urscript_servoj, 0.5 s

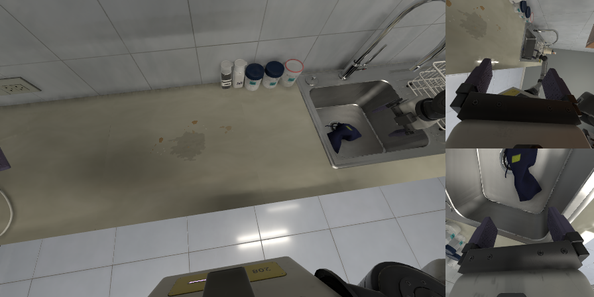R joints 51 92 -60 89 91 -67 66, 423 -658 954, 25 -1 -97, -90 -36 -23, 94. L joints 65 92 -21 136 127 -58 70, 322 277 1276, 49 -71 -50, 2 -57 82, 94. Torso joints 310. Base. Camera 215 -8 1433, 36 -5 -93, -14 -99 0
servoj([0.8886, 1.6071, -1.0449, 1.5552, 1.5962, -1.1634, 1.1514]) # right
rq_move(0) # right
servoj([1.1314, 1.6061, -0.3717, 2.3746, 2.2125, -1.0150, 1.2207]) # left
rq_move(0) # left
set_torso([0.310])
set_base([0.000, 0.000, 0.0000])

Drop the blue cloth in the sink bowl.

servoj([0.8906, 1.6145, -1.0404, 1.5676, 1.6044, -1.1725, 1.1554]) # right
set_base([0.000, 0.000, -0.0002])
